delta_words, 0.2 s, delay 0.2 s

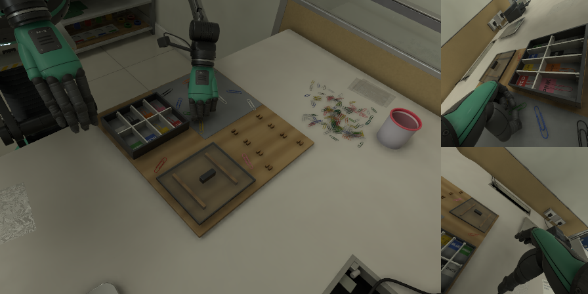R -211 402 426, 0 100 0, 64 0 -77, 96, tips 15 -12 123, 21 106 124, 4 106 125, -13 107 122, -28 104 102. L 4 602 623, 0 100 -4, -7 4 100, 1, tips 17 -33 107, 19 -55 108, 7 -43 74, -10 -40 66, -22 -39 60. Camera 609, 10 75 65, 99 -13 0

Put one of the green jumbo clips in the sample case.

R right 1 L left 1 up 9 tipaway 0 close 1t501495497i501506497m500500496r500500495l501499496
